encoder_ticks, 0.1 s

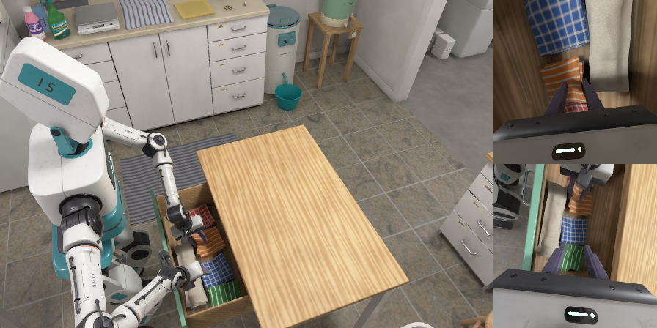R joints 15 93 -58 131 56 -26 -43, 339 -296 780, 38 34 -86, 91 0 41, 47. L joints 55 -4 -107 76 41 -71 7, 385 -76 631, 28 0 -96, -96 0 -28, 38. Torso joints 347. Base. Camera 290 -924 2077, 23 63 -75, 94 -33 1
2224,3110,1388,3533,2681,1752,1564,47,2679,2007,827,2915,2513,1239,2124,38,347,0,0,2048

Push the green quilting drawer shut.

2224,3110,1388,3533,2681,1752,1564,47,2692,2015,840,2946,2526,1216,2126,38,347,0,0,2048
